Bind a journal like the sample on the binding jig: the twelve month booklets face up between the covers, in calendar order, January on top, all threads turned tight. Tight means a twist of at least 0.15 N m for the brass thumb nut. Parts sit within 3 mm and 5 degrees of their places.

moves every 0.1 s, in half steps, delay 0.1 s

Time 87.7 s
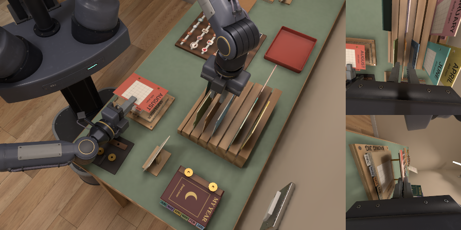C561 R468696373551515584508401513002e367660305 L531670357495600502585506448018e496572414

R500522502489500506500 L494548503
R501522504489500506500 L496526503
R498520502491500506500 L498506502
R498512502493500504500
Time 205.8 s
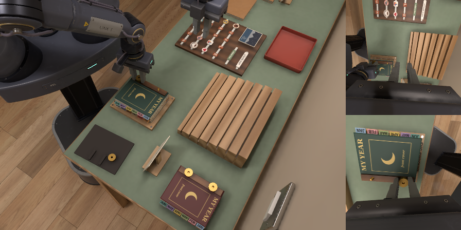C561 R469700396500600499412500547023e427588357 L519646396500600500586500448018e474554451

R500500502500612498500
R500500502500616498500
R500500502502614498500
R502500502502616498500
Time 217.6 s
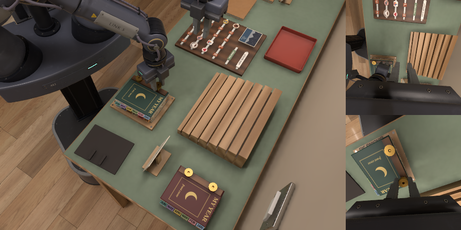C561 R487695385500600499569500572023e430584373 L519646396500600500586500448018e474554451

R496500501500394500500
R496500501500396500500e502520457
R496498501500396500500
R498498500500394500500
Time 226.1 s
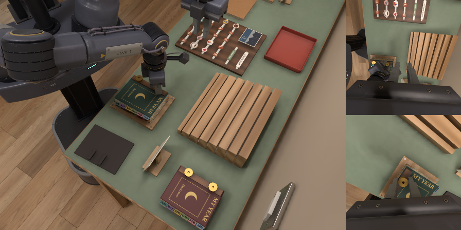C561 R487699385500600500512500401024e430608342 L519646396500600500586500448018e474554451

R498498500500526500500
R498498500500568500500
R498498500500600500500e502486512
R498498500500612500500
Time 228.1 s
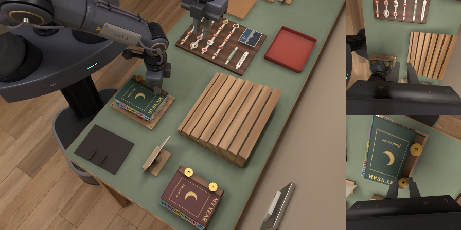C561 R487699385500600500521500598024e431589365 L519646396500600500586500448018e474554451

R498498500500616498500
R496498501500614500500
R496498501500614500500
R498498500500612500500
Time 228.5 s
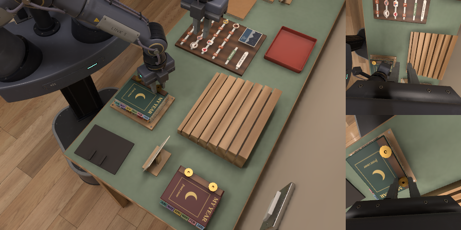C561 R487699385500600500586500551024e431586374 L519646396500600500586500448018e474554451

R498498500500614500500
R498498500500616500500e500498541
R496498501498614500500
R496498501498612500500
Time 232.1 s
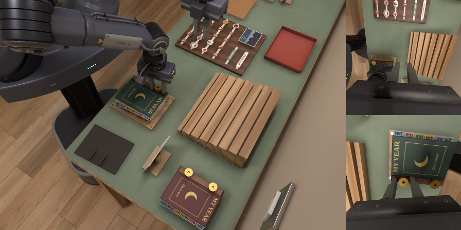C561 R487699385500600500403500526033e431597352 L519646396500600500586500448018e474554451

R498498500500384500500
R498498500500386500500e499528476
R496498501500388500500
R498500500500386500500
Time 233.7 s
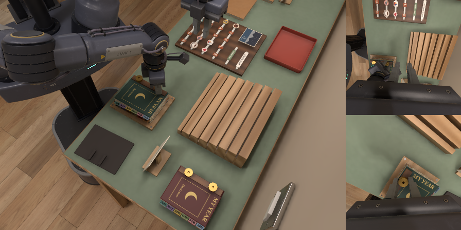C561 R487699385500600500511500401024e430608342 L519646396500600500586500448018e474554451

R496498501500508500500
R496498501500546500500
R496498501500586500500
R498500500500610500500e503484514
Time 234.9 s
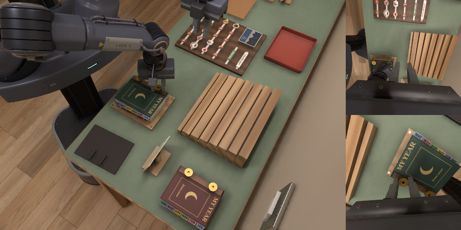C561 R487699385500600499400500505024e431598350 L519646396500600500586500448018e474554451

R498498500500614500500
R498500500500614500500
R498500500500614498500
R498500500500612498500
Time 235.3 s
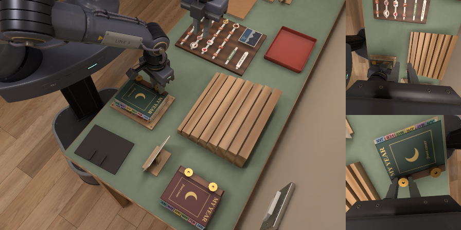C561 R487699385499600500436500577024e431594356 L519646396500600500586500448018e474554451

R498500500500612498500
R498500500500614500500
R498500500500616500500e503486534
R498500500500614498500
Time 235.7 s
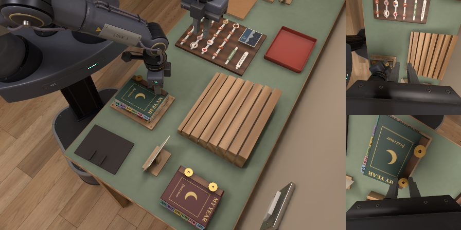C561 R487699385500600500512500599024e431590364 L519646396500600500586500448018e474554451

R498500500500614498500
R498500500500614500500
R498500500500614500500
R498500500500612500500
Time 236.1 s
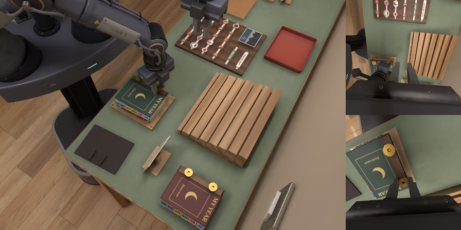C561 R487699385500600500581500559024e431587372 L519646396500600500586500448018e474554451

R496500501500614498500
R496500501500616498500
R498500500500612500500e502500540
R498500500500612500500
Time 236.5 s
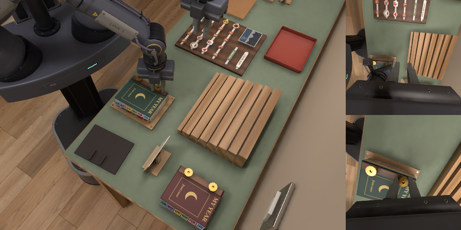C561 R487699385501600500598499481024e431585382 L519646396500600500586500448018e474554451

R498500500500604500500
R498498500500568500500
R498498500500526500500
hold
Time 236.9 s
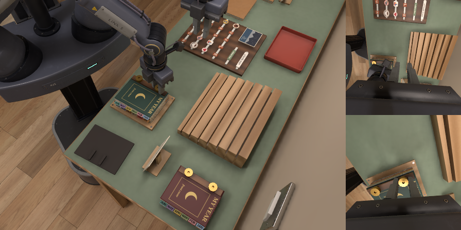C561 R487699385500600500564500423024e431585389 L519646396500600500586500448018e474554451

hold
R496498501500500500510
R496498501500500500508
hold
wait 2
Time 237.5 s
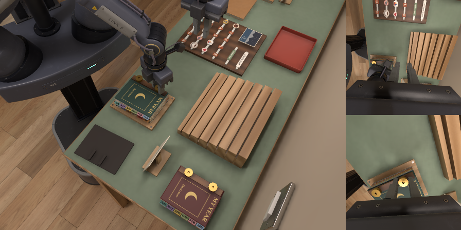C561 R487699385500600500563500422032e431585389 L519646396500600500586500448018e474554451

R498500500
R498500500500492498500
R498500500500454500500
R498498500500414500500
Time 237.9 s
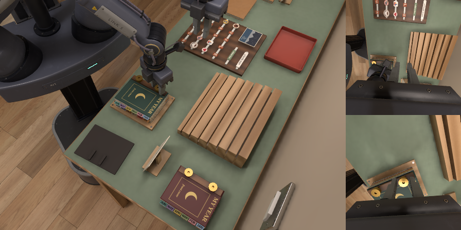C561 R487700385500600500567500426032e431585389 L519646396500600500586500448018e474554451

R498498498500392500500
R498498500500386500500e500504449
R496498501500388500500
R498498500500388500500
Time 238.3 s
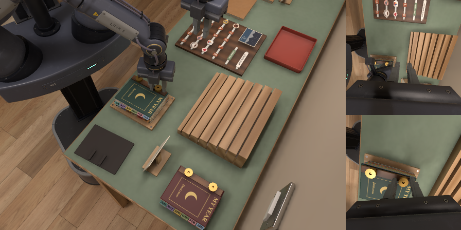C561 R487700385500600500600500492032e431585381 L519646396500600500586500448018e474554451

R498498500500386500500
R498500500500386500500
R498500500500388500500
R496498501500388500500
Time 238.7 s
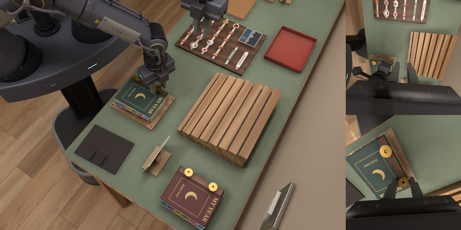C561 R487700385500600500574500567032e431587372 L519646396500600500586500448018e474554451

R498498500500386500500
R496500501500388500500
R496500501500388500500
R498498500500386500500e500524459
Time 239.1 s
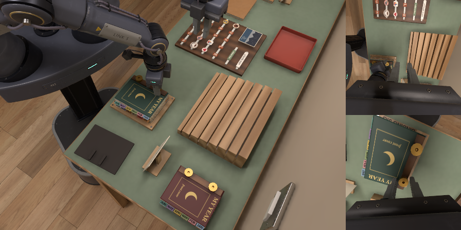C561 R487700385500600500501500600032e431590364 L519646396500600500586500448018e474554451

R498498500500386500500
R498498500500386500500
R496498501500388500500
R498500500500390500500
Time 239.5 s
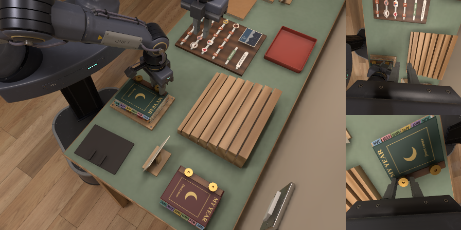C561 R487699385500600500428500569032e431594356 L519646396500600500586500448018e474554451

R498500500500386500500
R498498500500386500500
R498498500500388498500e499526472
R498498500500388498500
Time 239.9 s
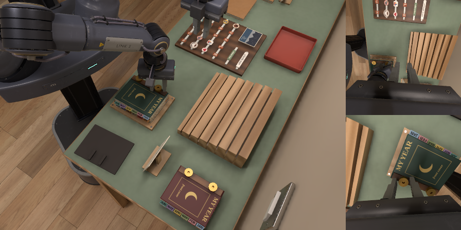C561 R487699385500600500400500495032e431599350 L519646396500600500586500448018e474554452

R496500501500386500500
R496500501498386500500
R498498500500386500500
R498498500500388500500
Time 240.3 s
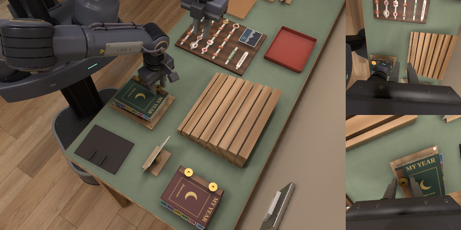C561 R487700385500600499436500423032e430604345 L519646396500600500586500448018e474554451

R498500500500388500500e498528480
R496498501500396500500
R496498501500432500500
R498498500500474500500
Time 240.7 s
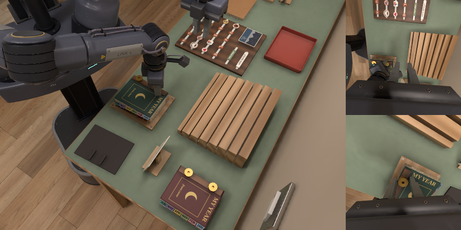C561 R487699385500600500506500400032e430608342 L519646396500600500586500448018e474554451

hold
R498498500500500500468
hold
hold
hold
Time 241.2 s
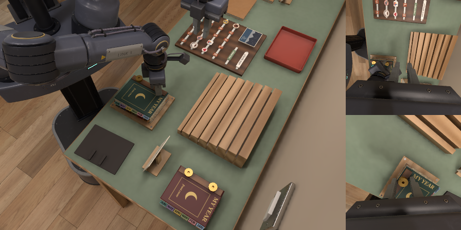C561 R487699385500600500511500401032e430609342 L519646396500600500586500448018e474554451

hold
hold
R498500500500508500500
R498500500500546498500
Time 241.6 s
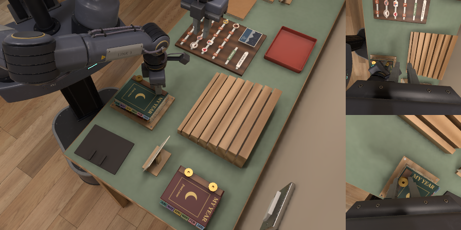C561 R487699385500600500511500401023e430609342 L519646396500600500586500448018e474554451

R496500501500586498500
R496500501500610498500e502484512
R498500500500612500500
R498500500500612500500
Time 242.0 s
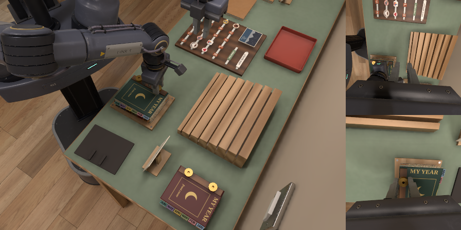C561 R487699385500600499452500412023e430606343 L519646396500600500586500448018e474554451

R498500500500614500500
R498500500500614498500
R498500500500612498500
R498500500500612498500
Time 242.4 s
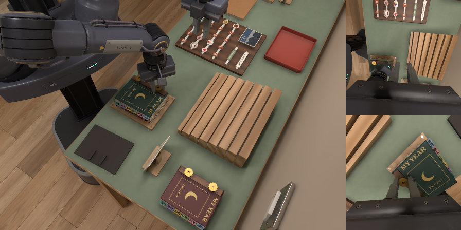C561 R487699385500600500403500476023e431601348 L519646396500600500586500448018e474554451

R498500500500612500500e500482520
R498500500500614500500
R498500500500614498500
R498500500500616498500
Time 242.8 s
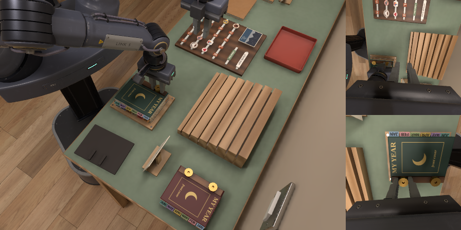C561 R487700385500600500415500553023e431597353 L519646396500600500586500448018e474554451

R498500500500612498500
R498500500500612500500
R498500500500616500500e502484532
R498500500500614500500
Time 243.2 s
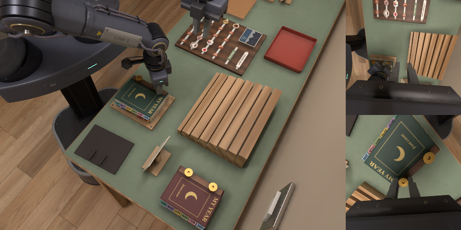C561 R487700385500600500482500598023e431592360 L519646396500600500586500448018e474554451

R496500501500612500500
R496500501500612498500
R498500500500612498500
R498500500500614500500
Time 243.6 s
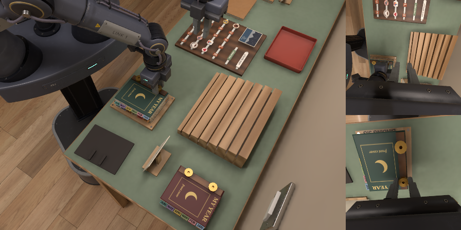C561 R487700385500600500559500581023e431588367 L519646396500600500586500448018e474554451

R498500500500614500500
R498500500500614500500e501492538
R498500500500612498500
R498500500500612498500
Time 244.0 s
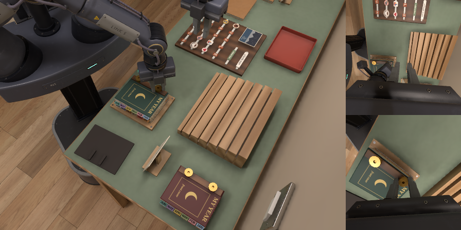C561 R487700385500600500599500513023e431586376 L519646396500600500586500448018e474554451

R498500500500614500500
R498500500500614500500
R498500500498604498500
R496500501498568498500
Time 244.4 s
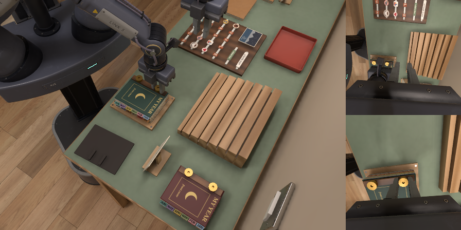C561 R487700385500600500577500437023e431585385 L519646396500600500586500448018e474554451

hold
R498500500500504500500
hold
hold
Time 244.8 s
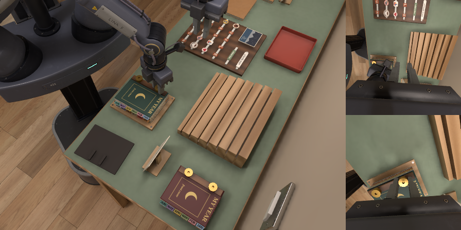C561 R487700385500600500563500422023e431585389 L519646396500600500586500448018e474554451

R498500500500500500510
R498500500500500500509
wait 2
R496498501500492498500
R496498501500454500500
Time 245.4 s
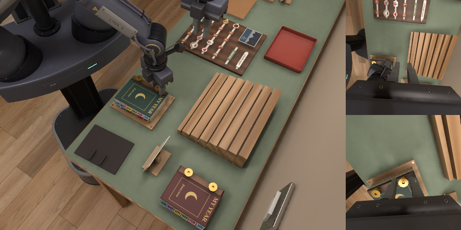C561 R487700385500600500563500422032e431586389 L519646396500600500586500448018e474554451

R498498500500412500500e500500457
R500498498500390500500
R498498498500384500500
R496498501500382500500
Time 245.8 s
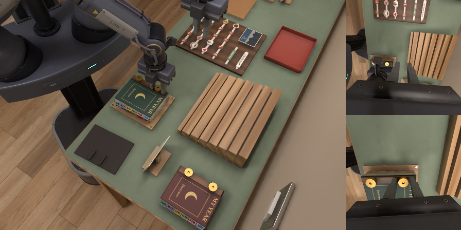C561 R487700385500600500593500463032e431585382 L519646396500600500586500448018e474554451

R496498501500384500500
R498498500500384500500
R498498500500384500500
R498500500500384500500
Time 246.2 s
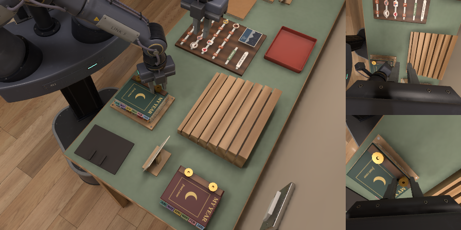C561 R487700385500600500589500545032e431586373 L519646396500600500586500448018e474554451

R496500501500384500500
R496498501500384500500e501520455
R498498500498384500500
R498500500498384500500
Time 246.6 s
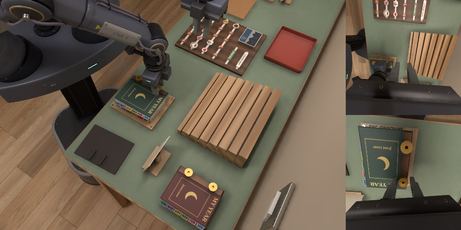C561 R487700385500600500527500596032e431589364 L519646396500600500586500448018e474554451

R498500502500384500500
R498498500500384500500
R498498498500384500500
R496498501500382500500
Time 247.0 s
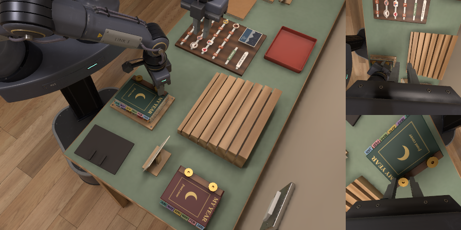C561 R487700385500600500447500585032e431593357 L519646396500600500586500448018e474554451

R496498501500384500500e500528467
R498498500498384500500
R498500500498384500500
R498500500500386500500
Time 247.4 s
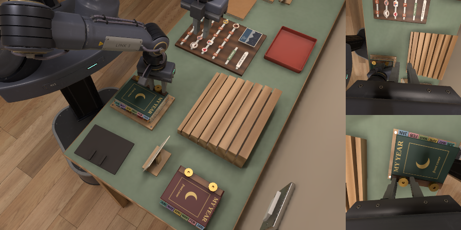C561 R487700385500600500401500516032e431599350 L519646396500600500586500448018e474554451

R498500500500384500500
R496498501500382500500e499530474
R496498501500386500500
R498498498500384500500
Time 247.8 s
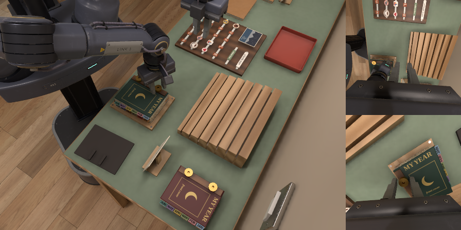C561 R487700385500600500421500438032e430604346 L519646396500600500586500448018e474554451

R498500500500384500500
R498498500500384500500
R496498501500392500500e499524486
R498500500500430500500
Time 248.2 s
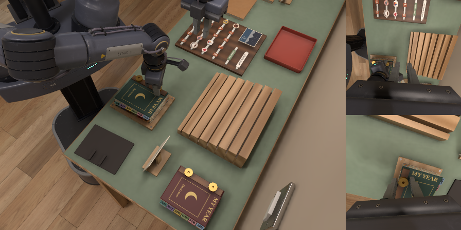C561 R487700385500600500493500400032e430608342 L519646396500600500586500448018e474554451

R498500500
hold
R496498503500500500468
hold
R498498500
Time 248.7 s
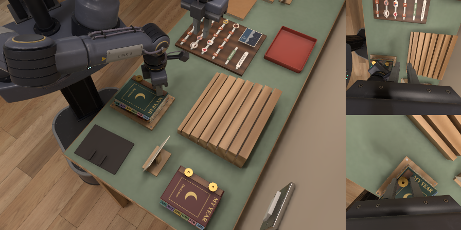C561 R487700385500600500524500403032e430610341 L519646396500600500586500448018e474554451

hold
hold
hold
R498498500500508498500
